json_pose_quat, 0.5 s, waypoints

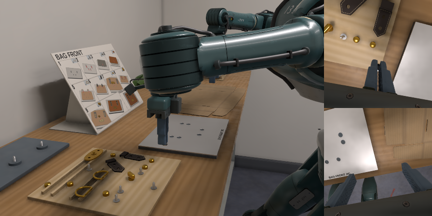R 331 -270 166, 0 0 -100, 0 -100 0, 92. L 406 123 68, 1 1 -100, -1 -100 -1, 5. Base. Camera 186 831 371, 29 -92 -28, -95 -30 -1
{"right": {"position": [0.331, -0.270, 0.166], "rotation": [0.002, -1.000, 0.000, -0.002], "gripper": 0.092}, "left": {"position": [0.406, 0.123, 0.068], "rotation": [0.005, -1.000, 0.006, -0.003], "gripper": 0.005}, "base": [0.000, 0.000, 0.000]}

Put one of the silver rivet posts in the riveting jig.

{"left": {"position": [0.423, -0.072, 0.070], "rotation": [0.003, -1.000, 0.002, -0.002], "gripper": 0.000}}
